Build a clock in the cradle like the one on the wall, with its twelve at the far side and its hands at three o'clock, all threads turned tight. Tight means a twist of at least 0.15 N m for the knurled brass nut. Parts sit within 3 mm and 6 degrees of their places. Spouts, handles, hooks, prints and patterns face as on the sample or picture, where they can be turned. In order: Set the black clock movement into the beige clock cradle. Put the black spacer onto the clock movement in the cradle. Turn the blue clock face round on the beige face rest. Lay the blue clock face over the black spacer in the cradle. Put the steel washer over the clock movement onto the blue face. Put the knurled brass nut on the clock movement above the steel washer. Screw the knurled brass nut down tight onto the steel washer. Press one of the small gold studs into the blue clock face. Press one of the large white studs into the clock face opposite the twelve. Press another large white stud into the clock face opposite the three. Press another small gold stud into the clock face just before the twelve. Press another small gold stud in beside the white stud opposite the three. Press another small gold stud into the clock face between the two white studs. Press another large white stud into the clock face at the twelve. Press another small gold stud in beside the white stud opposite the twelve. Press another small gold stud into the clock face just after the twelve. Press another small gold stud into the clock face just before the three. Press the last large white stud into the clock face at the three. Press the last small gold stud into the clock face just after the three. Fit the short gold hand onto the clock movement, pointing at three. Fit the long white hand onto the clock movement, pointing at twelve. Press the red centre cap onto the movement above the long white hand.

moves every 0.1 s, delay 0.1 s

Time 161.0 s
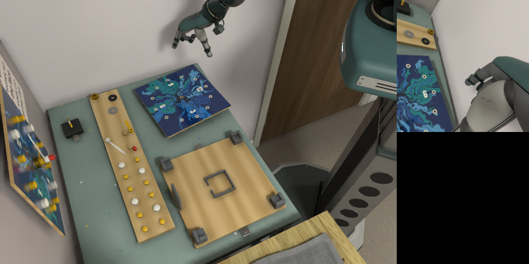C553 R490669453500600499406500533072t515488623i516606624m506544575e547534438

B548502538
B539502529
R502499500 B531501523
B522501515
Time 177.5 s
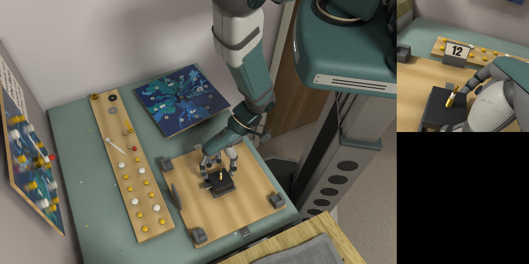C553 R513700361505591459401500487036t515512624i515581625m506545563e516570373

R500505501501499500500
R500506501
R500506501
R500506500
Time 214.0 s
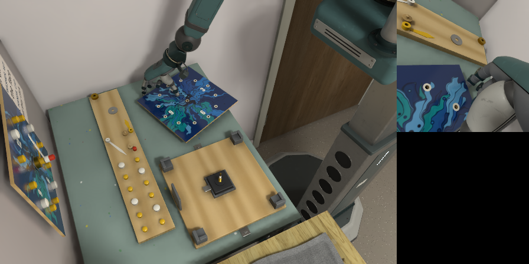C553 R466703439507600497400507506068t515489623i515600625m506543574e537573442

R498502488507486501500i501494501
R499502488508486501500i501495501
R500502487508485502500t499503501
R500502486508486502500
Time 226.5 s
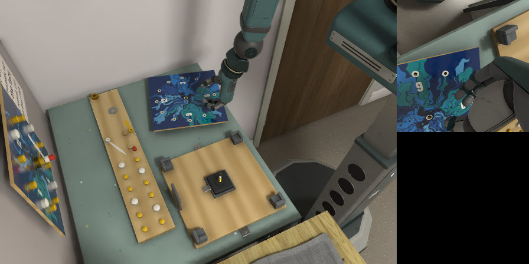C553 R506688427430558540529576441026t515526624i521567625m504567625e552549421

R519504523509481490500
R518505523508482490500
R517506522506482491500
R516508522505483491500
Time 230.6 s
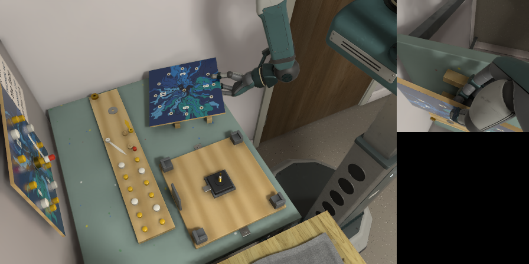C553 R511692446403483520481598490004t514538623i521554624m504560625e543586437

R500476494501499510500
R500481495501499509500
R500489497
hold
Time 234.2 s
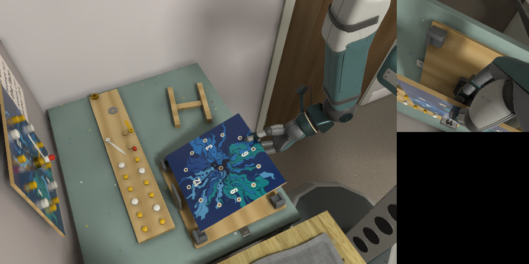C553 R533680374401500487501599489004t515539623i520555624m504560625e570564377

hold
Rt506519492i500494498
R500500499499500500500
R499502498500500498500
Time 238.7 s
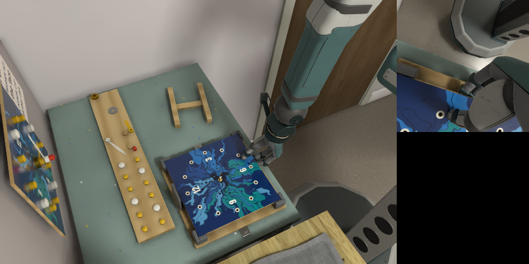C553 R535702375429570494570572503013t516535623i521563626m505564625e571558377

Rt499492501i500502500
Rt499496500
R502500500t499499500m499500500
R509500502500500499500i500499500
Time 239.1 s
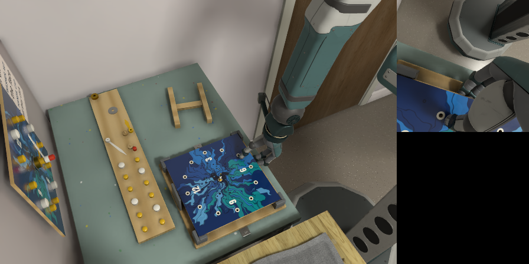C553 R535702375430571494571570503023t515528624i521566625m505565625e571558377

R517499505500500498500
R521495506500501500500m500501500
R521491506499501503500
R514485505499502504500
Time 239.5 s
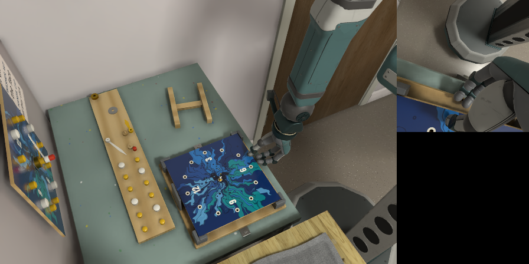C553 R542701377430571495571570502022t515528624i521565625m504565625e572556378

R508481504499505502500
R505481501496520503500
R504483500492536505500
R504485499488546506500
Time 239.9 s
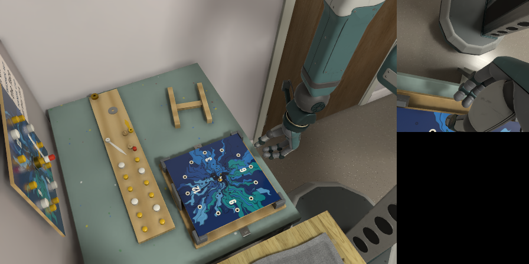C553 R546693379427567507566573484023t515528624i521565625m504566625e575549378

R503486499485550506500
R502487499483552505500
R501488500482552504500
R500489500481551505500
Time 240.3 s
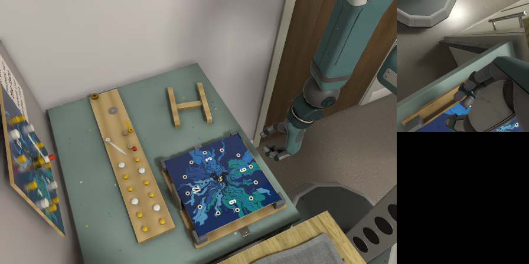C553 R547687380441568543527567431023t515528624i521565625m504566625e578544377

R500489501479551505500
R500490501478550504500
R500490502477549504500
R500491504476549504500
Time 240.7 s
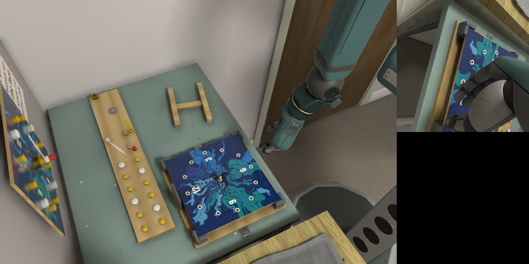C553 R548683381475581552463541417023t515528624i521565625m504566625e580540380

R500492505475548505500
R501494505474548505500
R501495506473546505500
R501497506475542505500
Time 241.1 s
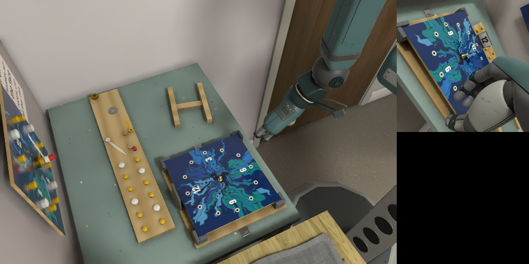C553 R549680382499597526412512454023t515528624i521565625m504566625e581537385

R501500505478534504500
R501501503487520503500
hold
hold
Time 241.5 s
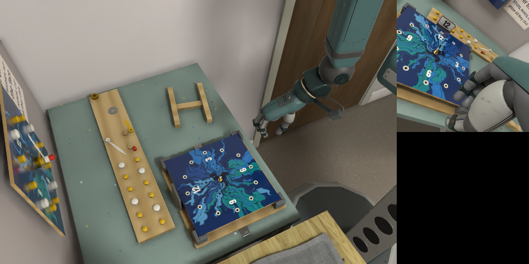C553 R550680382500600500400500492023t515528624i521565625m504566625e579539388

hold
Rt500499501i500502501m500499500
Rt500491502i499512502m500493496
Rt500477502i497526502m501481478
Rt500467499i495533498m502480461
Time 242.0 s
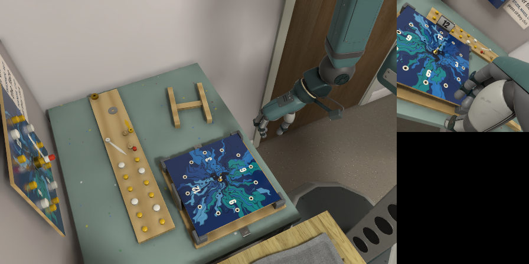C553 R550680383500600500400500492029t515523626i521573627m504561622e579539388

Rt500469497i495527496m501487461
Ri498515496m501496476
Ri499506498m501500488
Rm500500494
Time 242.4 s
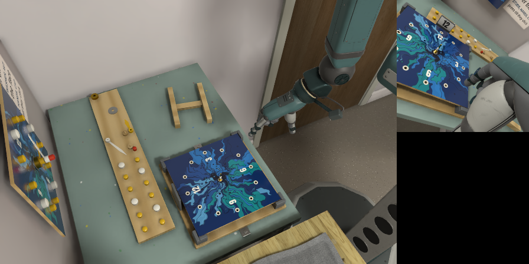C553 R550680383500600500400500492069t515489623i516604624m506543579e579539388

Ri499501500m500500496
B501500501
B506500505
B517500512
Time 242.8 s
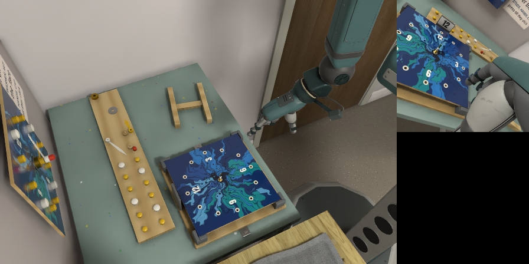C553 R549680383500600500400500492072t515488623i515606624m506543574e579539389

B529501520
B539501528
R499500501 B548501534
R500500499 B555502539
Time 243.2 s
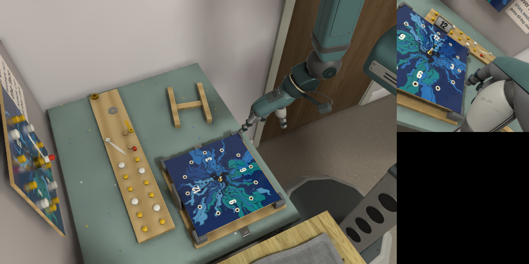C553 R542680387500600500401500485072t515488623i515606624m506543574e573539394

B561503545
B564503547
B566503546
B566503546
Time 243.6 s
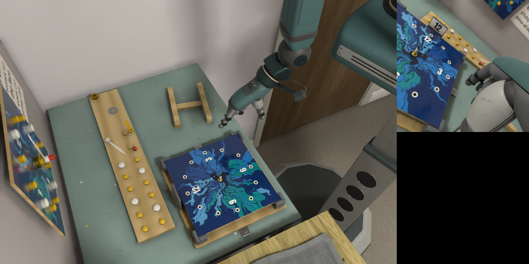C553 R527680393500600500404500472072t515488623i515606624m506543574e558539403

R500500499500500500500 B564503545
B560502542
B554502537
B546502533
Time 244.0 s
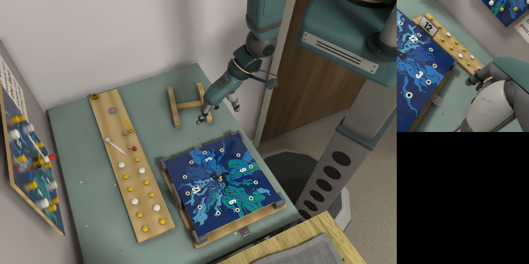C553 R511680398500600500409500459072t515488623i515606624m506543574e540539412

R501499500 B537501527
B526501518
R501500501 B515501511
hold
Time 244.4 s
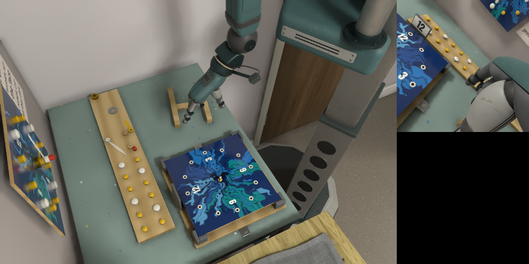C553 R503680399500600500412500452072t515488623i515606624m506543574e528539416

hold
hold
hold
hold
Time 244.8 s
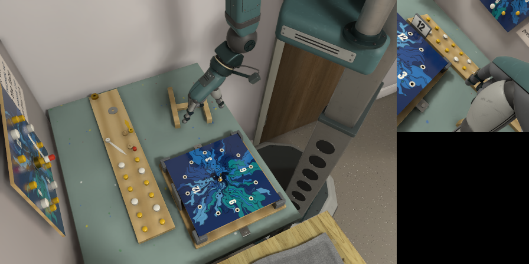C553 R503680399500600500412500452072t515488623i515606624m506543574e527539417

R497499510504496504500t500514502i500491502 B500500500
R494500521508491509500t500517502i500489502
R491506531512488513500t500514501i500487501
R488513538515487515500t500509500i500489500
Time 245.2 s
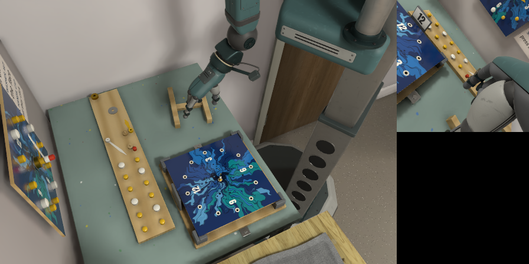C553 R500680405491599508417496445053t515501625i515596626m506543574e526540419

R487520540516488515500t500499500i500499500
R488525539517489514500t500506500i500494500m500500499
R489529536517489513500t500500499i500499500m500501500
R490531532516491512500t500507500i500493500m500500499
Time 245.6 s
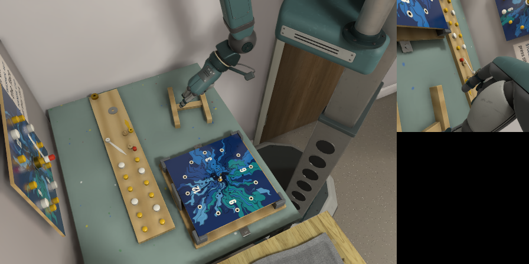C553 R494689422467591526429494429044t515507625i515588626m506543574e516552426

R493529524513493509500t500501500i500498500m500500501
R496523515509495505500t500504500i500496500m501500500
R498512507504498503500t500498500i500501500m500500501
R500504503t500505500i500495500m500500499
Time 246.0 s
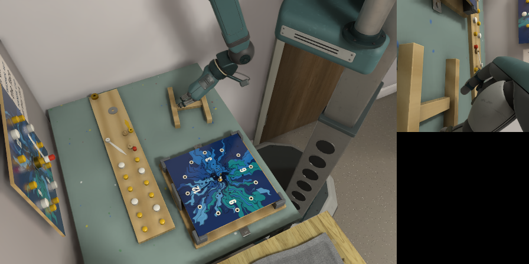C553 R491700431454581537437499422038t515510625i515584626m506544574e508569431

R501500501500500500500t500498500i500501500m499500500
hold
R500501500t500499500i500500499m500500501
R499508499501499501500t500505499i500494499m501500500
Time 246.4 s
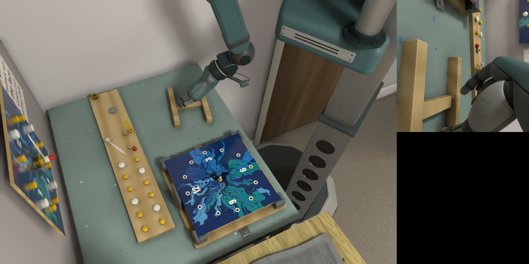C553 R491700432453580537437499422040t515509625i515584626m506544574e508571431

R498514499501498502500t500503500i500498500
R499515499500499501500t500505500i500495500
R500513500498502498500t500499500i500502500
R498507501493508493500
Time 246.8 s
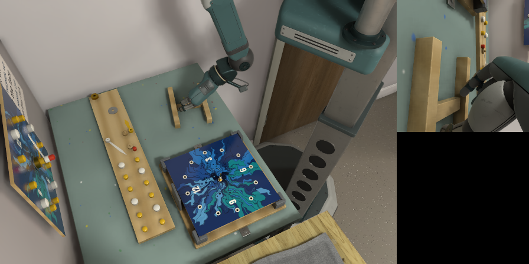C553 R490706431452580537438499422033t515514625i515579625m507544574e507576431

R497501501488514488500
R496498502486518487500
R495497503485520488500
R494498504485521489500
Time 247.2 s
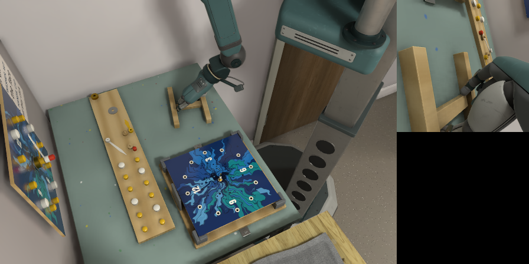C553 R489707432473592530422498437036t515512624i515582625m507544574e507572433

R495499505485521491500
R495499506485522493500
R496499507485523494500
R496500507485523496500t501500500
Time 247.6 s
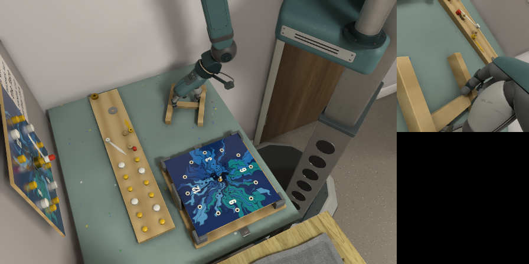C553 R488707433493599514406498466036t514511624i516582625m507544574e508567437

R496500507485523497500
R497500507485523498500t502501500
R498501507484523500500i499499500
R499501507484523502500i499499501
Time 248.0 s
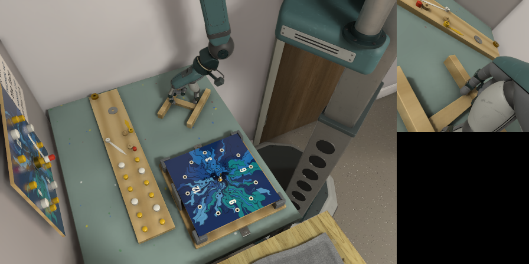C553 R487707434498600492400498500037t514511624i516582625m507544574e507567441

R499501507484522502500
R499502507484522504500t503501500
R500502507483521506500t502502501
R501503506483520507500t501508500i500493499m500500499
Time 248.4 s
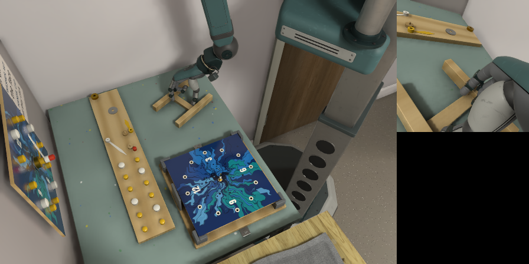C553 R486707436487594470406498533036t514512624i515582626m507544574e506571444

R501502505485516507500t502514499i501487498m500500497
R500499503495506502500t502516498i501484498
R499495501505496497500t502509499i500491499m500500497
R497489500509491495500t501501500i499499500m500500497
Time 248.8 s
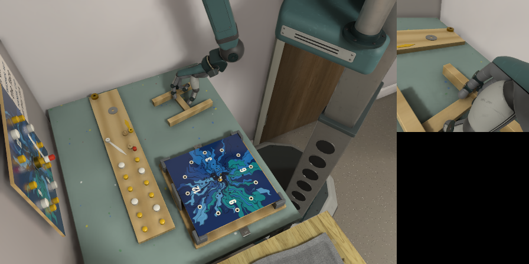C553 R485706437477589460412499548019t515523624i517571625m507544571e505576446

R494483499510489496500t500490501i499509501m500500503
R487478497513485496500t500488501i499512501
R485480496513485496500
R491489497507491498500t500495500
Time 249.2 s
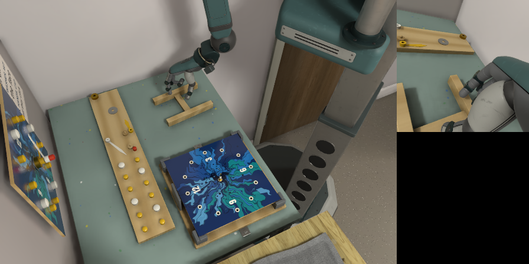C553 R482699436489595472405497530031t515515624i515579626m507543573e508564445

hold
hold
R498498500501498499500
R495495499504495499500
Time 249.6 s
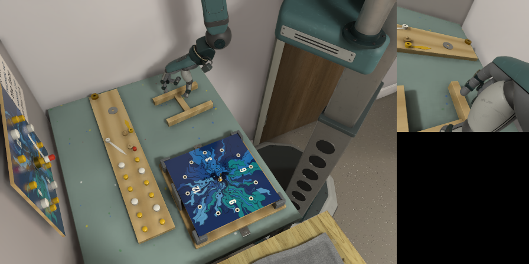C553 R480697436491597476403497525036t515512624i515581626m507544574e509560445

R491490497507491498500
R488486496509489497500
R492490497506492498500
R497496499
